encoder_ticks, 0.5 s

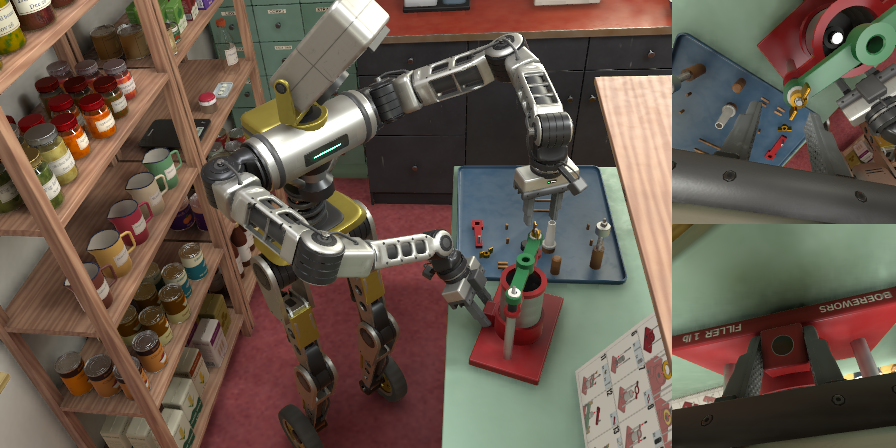R joints 86 -2 -114 85 -130 54 -99, 484 120 919, 51 26 -82, -45 89 0, 39. L joints 120 41 -115 83 -67 88 12, 501 243 1137, 0 -1 -100, -42 -91 1, 44. Torso joints 482. Base. Camera 1108 -613 2031, -65 39 -65, 60 79 -11
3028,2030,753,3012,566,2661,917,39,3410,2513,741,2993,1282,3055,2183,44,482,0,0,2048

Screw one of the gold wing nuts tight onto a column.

3028,2030,753,3012,567,2661,916,27,3401,2484,748,2976,1288,3051,2196,44,482,0,0,2048
